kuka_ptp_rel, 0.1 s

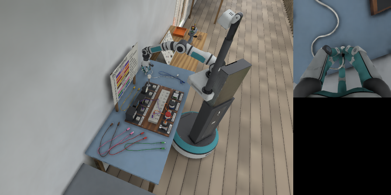R joints -31 71 51 6 62 -25, 642 380 843, -11 4 -99, 60 80 -3, 15, tips 0 -15 146, 14 -4 147, 9 12 146, -9 12 146, -15 -5 146. Torso joints 734. Base. Camera -698 1191 2196, 55 -35 -76, -49 -87 4

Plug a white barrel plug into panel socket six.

PTP_REL {A1 -0.19, A2 -0.16, A3 0.20, A4 -0.52, A5 -0.12, A6 0.51}
GRIP(14.8)
